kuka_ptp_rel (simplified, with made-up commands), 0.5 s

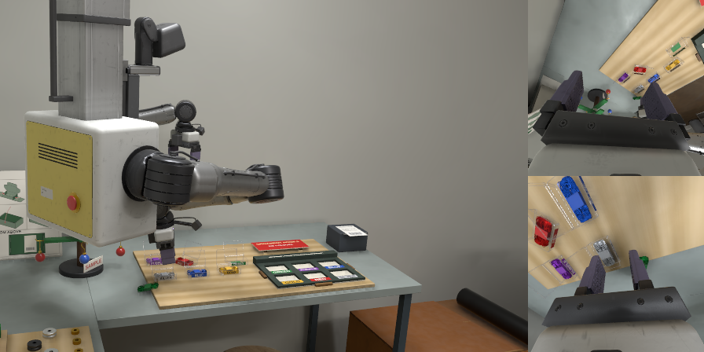R joints 82 3 -112 118 65 -84 -16, 316 50 855, 18 -8 -98, -68 -73 -7, 40. L joints 86 43 -73 87 86 -105 44, 585 272 1085, 0 0 -100, 0 -100 0, 94. Torso joints 328. Base. Camera -846 -1172 1493, 78 59 -22, 61 -79 7

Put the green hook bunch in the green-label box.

R: PTP_REL {A1 -6.72, A2 -8.86, A3 -5.30, A4 2.05, A5 -6.57, A6 -7.80, A7 18.06}
L: PTP_REL {A1 0.01, A2 -0.12, A3 0.00, A4 -0.13, A5 -0.03, A6 0.04, A7 -0.01}
